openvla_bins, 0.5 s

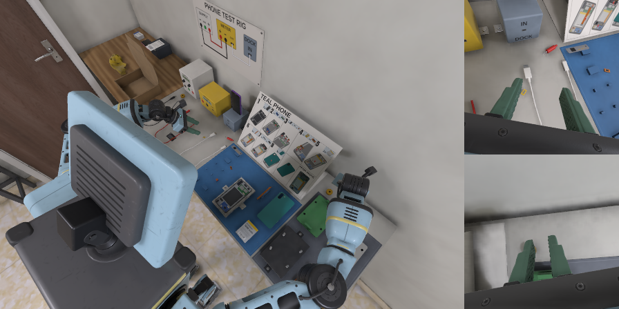R 458 133 878, 37 16 92, 73 56 -39, 20. L -172 -131 1070, 71 27 65, 18 82 -54, 54. Base. Camera 945, -5 -53 -85

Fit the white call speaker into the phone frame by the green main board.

143 158 172 128 127 127 47 128 128 128 128 128 128 126 128 128 128
